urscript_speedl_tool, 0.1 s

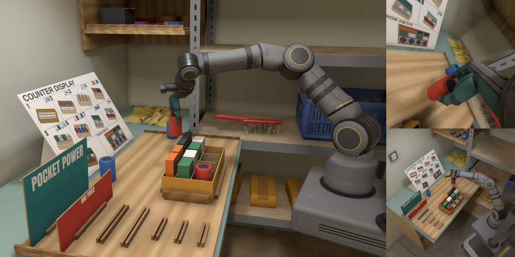R -59 320 1060, -1 100 0, -30 0 95, 26, tips 12 12 104, 13 64 105, 6 37 57. Base. Camera 461, 0 32 95, 100 -1 0

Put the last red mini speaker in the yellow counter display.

speedl(in_tool([-0.122, -0.208, -0.143, 0.00, 0.00, 0.00]), a=5)
rq_move(218)
set_thumb([0.000, 0.000, 0.000])
set_index([0.000, 0.000, 0.000])
set_middle([0.000, 0.001, -0.015])
set_base([0.000, 0.000, 0.00])
